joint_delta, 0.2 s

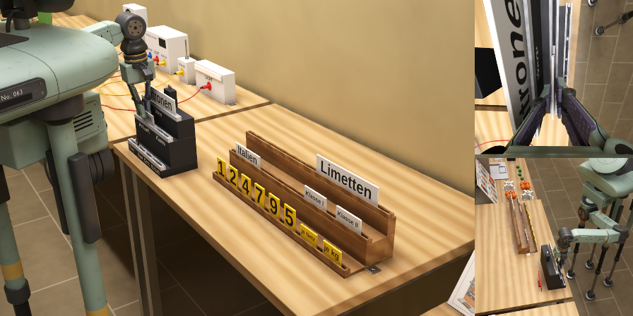R joints -82 105 75 101 72 98 91, 655 226 944, 5 -2 -100, -91 40 -5, 8. Torso joints 587. Base. Camera -468 -918 1523, 73 53 -43, 57 -82 -4

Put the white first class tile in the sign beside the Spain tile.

R504515484483484517504501 B500500500
